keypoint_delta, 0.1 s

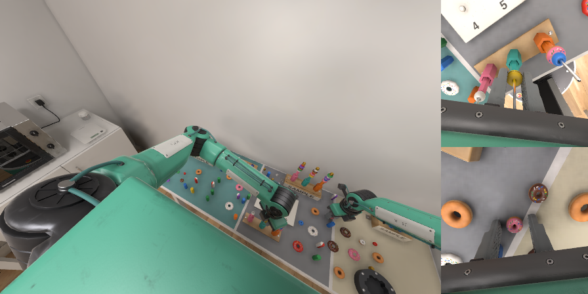R 553 779 230, 0 100 0, 100 0 5, 38. L 196 681 187, 0 100 0, 31 0 -95, 20. Base. Camera 791, 0 75 67, 100 0 0

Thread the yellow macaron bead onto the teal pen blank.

R500499498522501504479501501 L500500500505499488497499513 B500500500
